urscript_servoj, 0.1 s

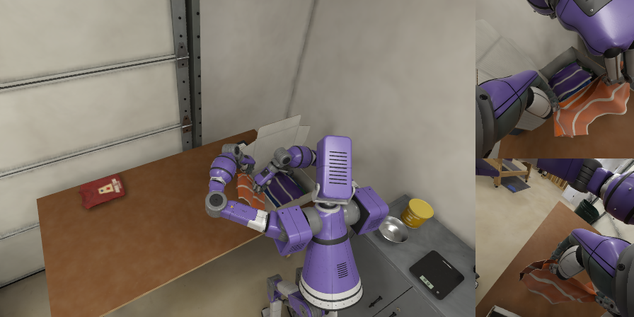R joints 115 6 -71 100 94 -72 -7, 358 177 257, 0 0 -100, -20 98 0, 0, tips 16 43 122, 22 58 125, 4 57 124, -13 53 122. L joints 124 61 -83 96 120 -75 -44, 497 206 257, 0 0 -100, -19 98 0, 0, tips 16 -49 121, 19 -58 125, 4 -51 123, -13 -51 121. Torso joints 407. Base. Camera -447 664 1390, 66 -28 -70, -31 -95 8
servoj([2.0006, 0.0990, -1.2415, 1.7508, 1.6477, -1.2583, -0.1297]) # right
rq_move(255) # right
set_thumb([0.016, 0.043, 0.122]) # right
set_index([0.022, 0.058, 0.125]) # right
set_middle([0.004, 0.057, 0.124]) # right
set_ring([-0.013, 0.053, 0.122]) # right
servoj([2.1637, 1.0630, -1.4468, 1.6725, 2.0861, -1.3064, -0.7663]) # left
rq_move(255) # left
set_thumb([0.016, -0.049, 0.121]) # left
set_index([0.019, -0.058, 0.125]) # left
set_middle([0.004, -0.051, 0.123]) # left
set_ring([-0.013, -0.051, 0.121]) # left
set_torso([0.407])
set_base([0.000, 0.000, 0.0000])

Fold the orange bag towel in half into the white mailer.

set_thumb([0.017, 0.057, 0.115]) # right
set_index([0.021, 0.045, 0.120]) # right
set_middle([0.004, 0.052, 0.122]) # right
set_thumb([0.020, -0.076, 0.104]) # left
set_index([0.020, -0.035, 0.115]) # left
set_middle([0.005, -0.045, 0.120]) # left
set_ring([-0.013, -0.052, 0.121]) # left
